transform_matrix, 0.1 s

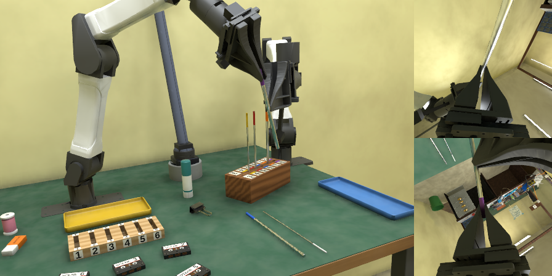R 359 52 1087, 66 37 -66, -14 91 38, 7. L 335 88 1015, 65 -76 2, 75 65 7, 7. Camera 987 -324 1137, -90 37 -23, 39 92 -6
right matrix: -0.742 -0.137 0.656 0.359 0.162 0.913 0.374 0.052 -0.650 0.384 -0.656 1.087; gripper: 0.007
left matrix: 0.060 0.753 0.655 0.335 0.031 0.654 -0.756 0.088 -0.998 0.066 0.016 1.015; gripper: 0.007

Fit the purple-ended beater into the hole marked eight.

right matrix: -0.742 -0.137 0.656 0.360 0.162 0.913 0.374 0.052 -0.650 0.384 -0.656 1.087; gripper: 0.000
left matrix: 0.072 0.754 0.653 0.335 0.024 0.653 -0.757 0.087 -0.997 0.071 0.029 1.017; gripper: 0.022
